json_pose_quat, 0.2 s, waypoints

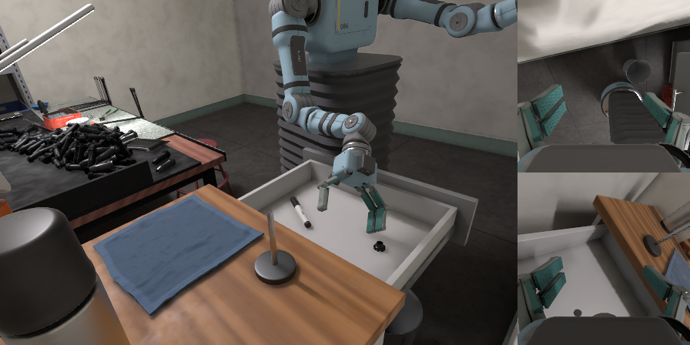R 512 -426 119, 54 -65 -53, -38 -75 53, 120. L 552 212 272, 0 0 -100, 0 -100 0, 120. Camera 869 -811 511, -78 42 -46, 51 85 -9
{"right": {"position": [0.512, -0.426, 0.119], "rotation": [0.340, 0.871, -0.086, 0.345], "gripper": 0.120}, "left": {"position": [0.552, 0.212, 0.272], "rotation": [0.001, -1.000, 0.000, 0.000], "gripper": 0.120}}

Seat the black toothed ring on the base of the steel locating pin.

{"right": {"position": [0.520, -0.387, 0.098], "rotation": [0.203, 0.912, -0.219, 0.281]}, "left": {"rotation": [0.000, -1.000, 0.000, 0.000]}}
